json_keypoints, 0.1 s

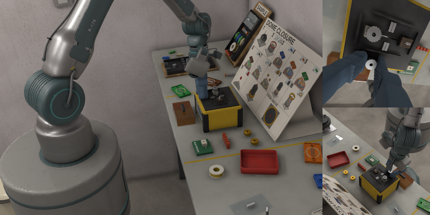R 520 129 107, -6 -21 -98, -22 -95 22, 18. Camera 41 -938 806, 24 81 -53, 93 -35 -10
{"arm": {"points": [527.0, 154.7, 223.8, 524.2, 147.5, 102.6, 516.0, 111.3, 110.9]}}

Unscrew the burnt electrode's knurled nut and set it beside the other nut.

{"arm": {"points": [526.4, 153.6, 221.9, 521.8, 138.9, 102.4, 517.4, 119.4, 106.7]}}
